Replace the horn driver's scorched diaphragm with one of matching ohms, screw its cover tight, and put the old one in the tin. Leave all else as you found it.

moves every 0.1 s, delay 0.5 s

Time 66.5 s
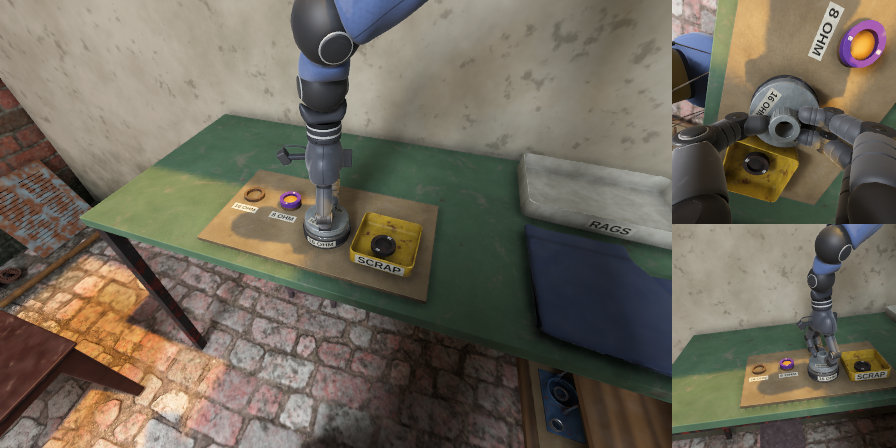C545 R495605365500600500503500600030t500473658i515525660m485525660e582456333

Rt500509497i500495497m500495497
Rt500510496i500493497m500493497
R499499499500505500500t500508497e500500500
R499499499500519500500t500509497i500491497m500492497
R499499499500533500500
R499499499500542499500m500491497
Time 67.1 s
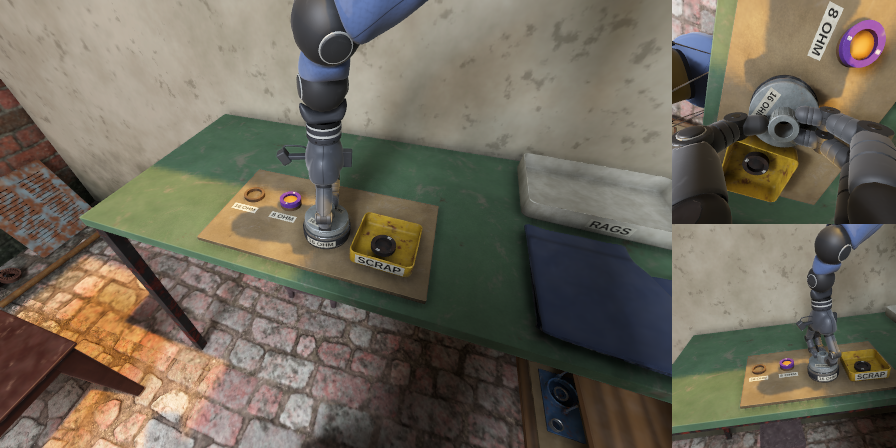C545 R495605365500600500503500600027t500473658i515522660m485522659e582456333

R499499499500547499500e507510508
R499499499500549500500
R499499499500549500500e509512508
R499499499500549500500
R499499499500550500500e508512508
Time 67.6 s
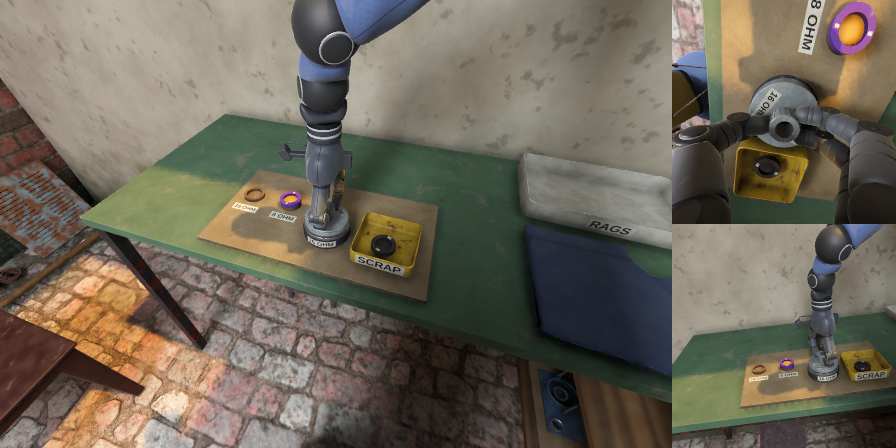C545 R495605365500600500535500594026t500474658i515522660m485522660e584458335

R499499499500550500500
R499499499500549500500
R499499499500549500500e508512508
R499499499499549500500
R499499499500549500500e507511507
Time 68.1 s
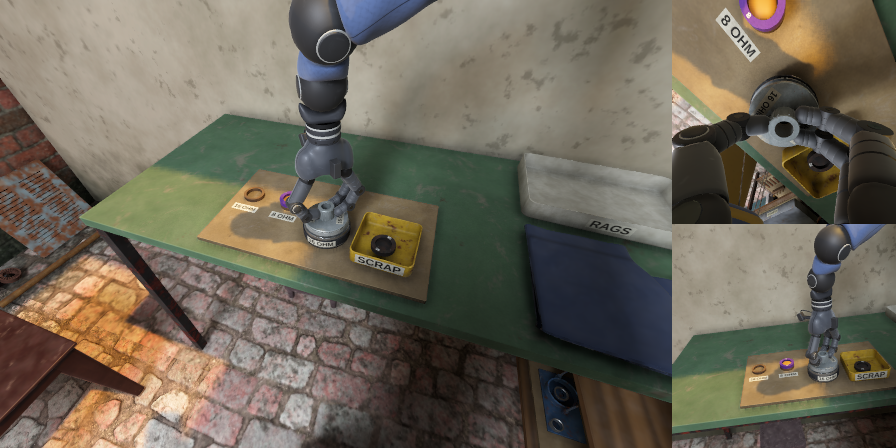C545 R495605365500600500595500532026t500474658i515522660m485522660e587463338

R499499499500549500500
R499499498500549500500e506511506
R499499499500549500500
R499499499500549499500
R499499498500549499500e505511506
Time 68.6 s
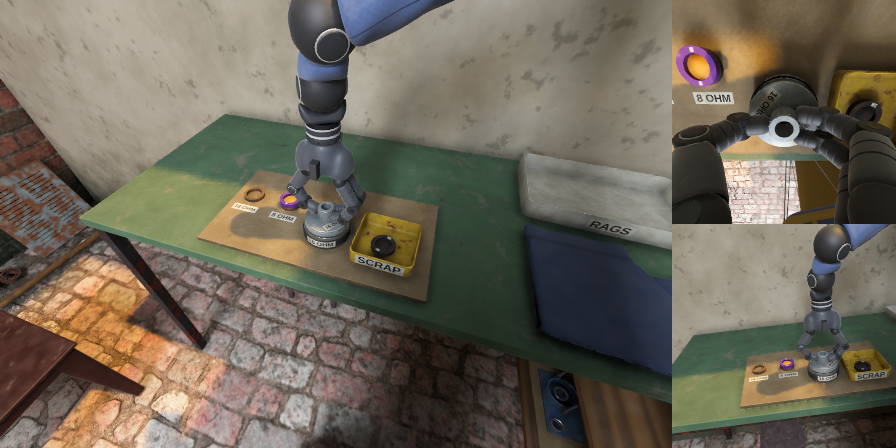C545 R495605365500600500584500446025t500474658i515522660m485522660e591469342

R499499498500550500500
R499499498500550500500e506510505
R499499499500549500500
R499499499500549499500
R499499498500549499500e504511506
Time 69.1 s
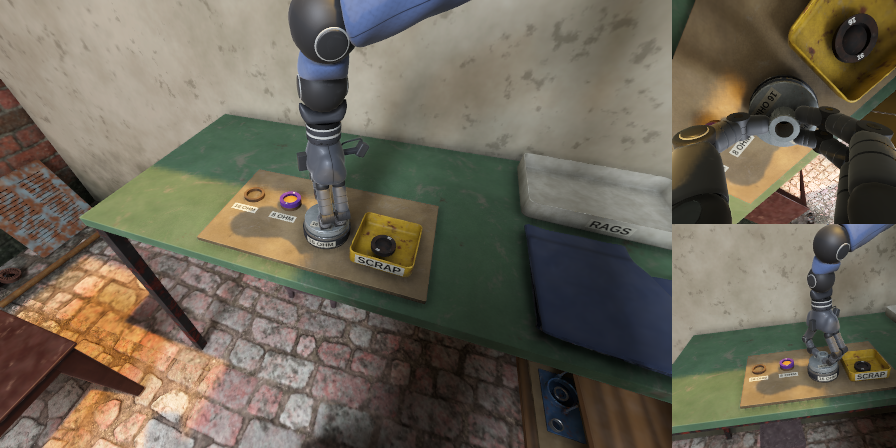C545 R495605365500600500511500401025t500474658i515522660m485521660e593475345

R499499498500549499500
R499499498500549499500e504510505
R499499498500549499500
R499499498500549499500e504509505
R499499498500549500500
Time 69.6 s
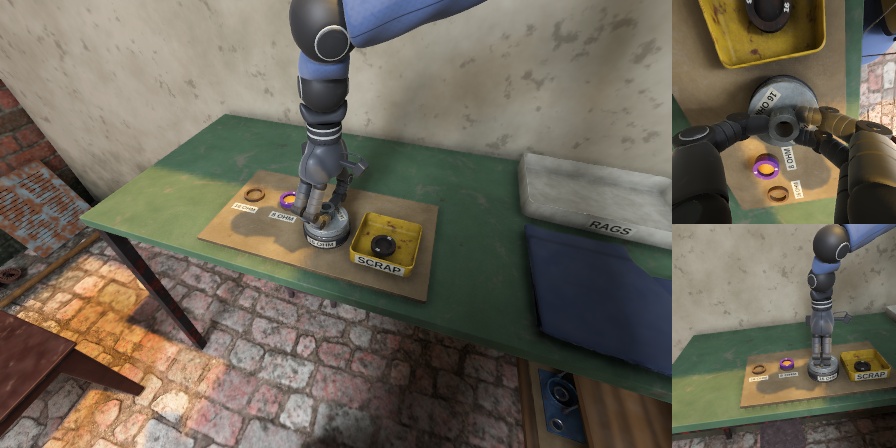C545 R495605365500600500429500429025t500474658i515521660m485521660e596480348

R499499498500549500500e504510504
R499499499500549499500
R499499498500549499500e501510505
R499499498500550499500
R499499499500541500500e503508503
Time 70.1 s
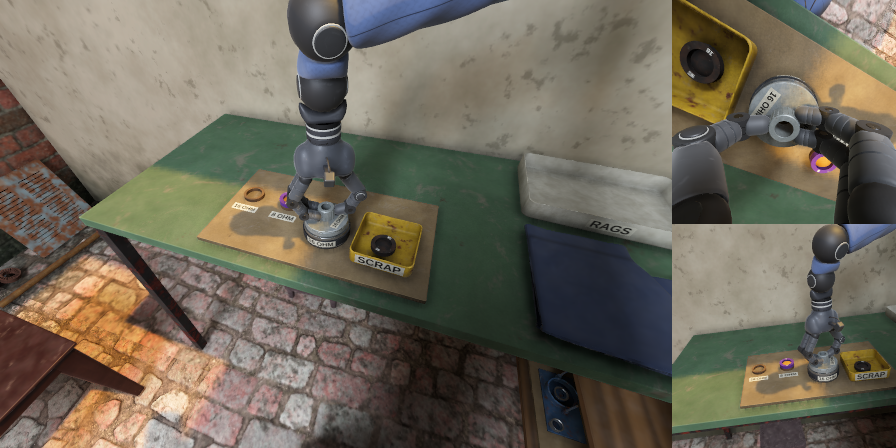C545 R495605365500600500401500511025t500474659i515521660m485522660e597485350

R499499499500522500500
hold
hold
R499499499499498500500t500507497i500493496m500494497
Rt500503499i500497499m500497499
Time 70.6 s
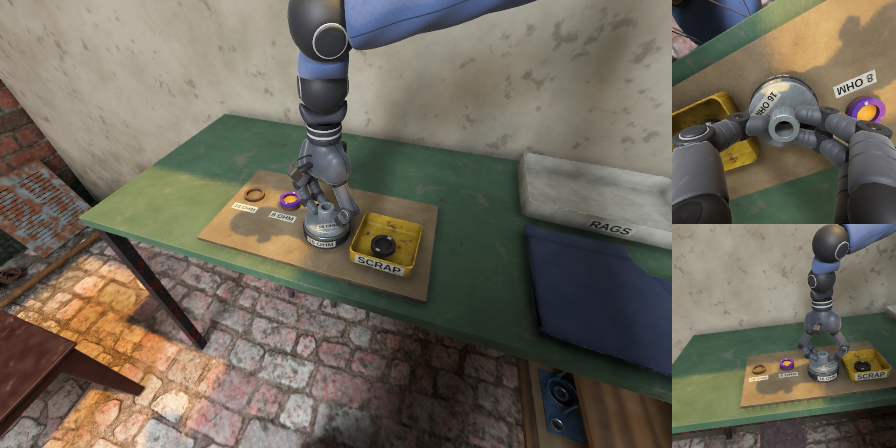C545 R495605365500600500446500584026t500474659i515522660m485522660e599489352

R499499498500497499500t500499500i500501500m500501500
R499499498500492499500t500498500i500502500m500502500
R499499499500476500500t500497500i500503500m500504500
R499499499500459500500t500495500i500504500m500504500e500494497
R499499499500451500500t500495500i500507500m500507500
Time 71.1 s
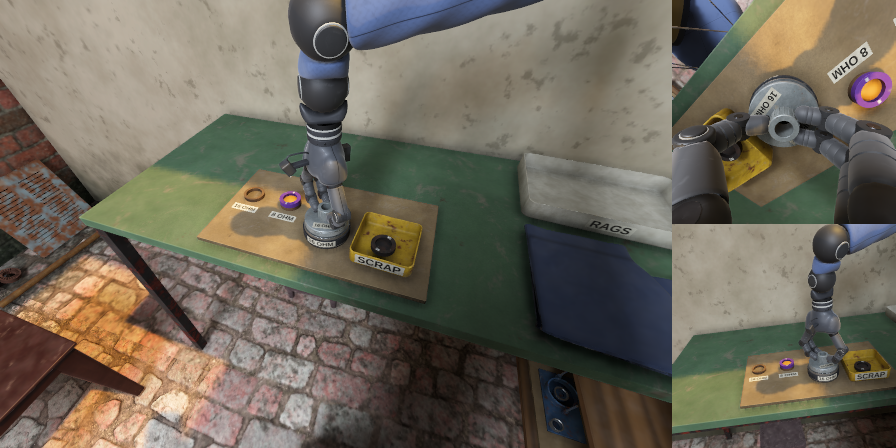C545 R495605365499600500454500589026t500474659i515522660m485522660e599489352

R499499499500450500500t500498500m500505500e498491496
R499499499500450501500
R499498499501449501500e499492496
R499499499501449500500
R499499500500449500500e497491495
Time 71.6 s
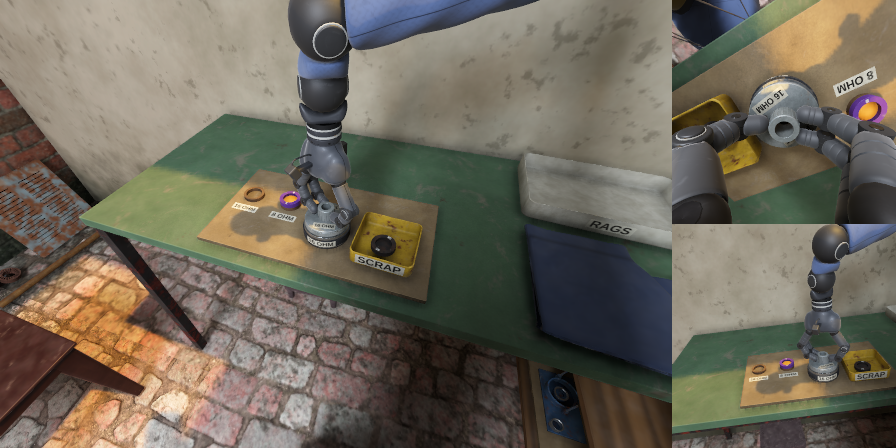C545 R495605364500600500422500562034t500469659i515525661m485526660e597486351

R499499499500450500500
R499498499500450500500e498491495
R499498499500450500500
R499499499500449500500e497492496
R499500499500449501500
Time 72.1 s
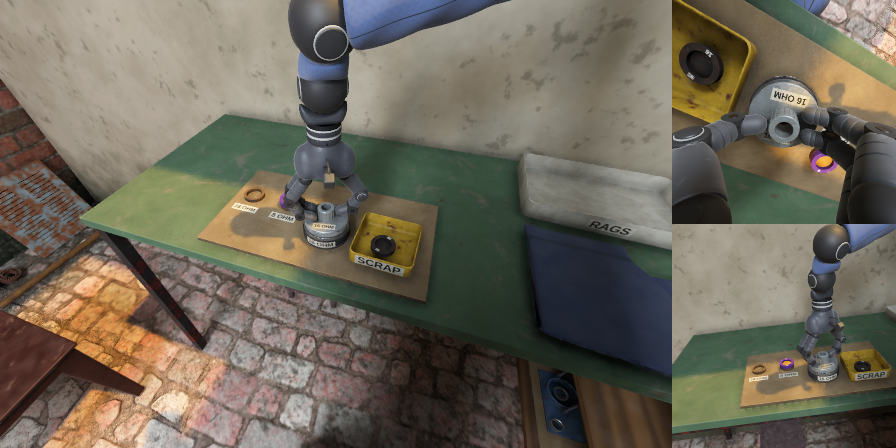C545 R495606364500600500403500476039t500468659i515530661m485530660e596482349

R499499499501450501500e498490494
R500499499501450500500
R499498499501449500500
R499499499500449500500e497492495
R500499499500450500500
